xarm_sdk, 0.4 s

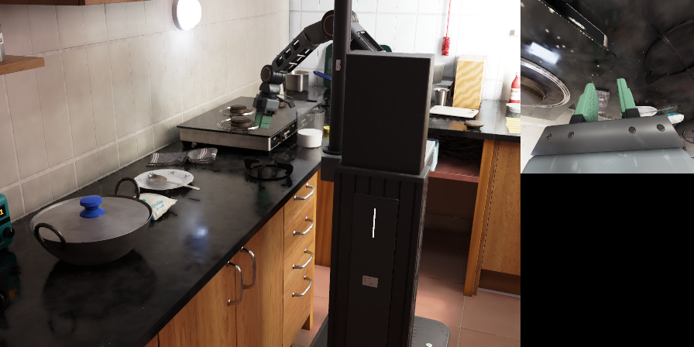R 175 529 136, -14 19 -97, -66 -75 -5, 32. Base. Camera -1715 -300 672, 86 38 -34, 40 -92 0
arm.set_servo_cartesian([175.2, 529.3, 136.4, -176.8, 13.1, -40.3])
arm.set_gripper_position(289)
base.move(0.0, 0.0, 0.0)

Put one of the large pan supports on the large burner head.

arm.set_servo_cartesian([137.0, 469.1, 117.5, -179.9, 14.5, -14.4])
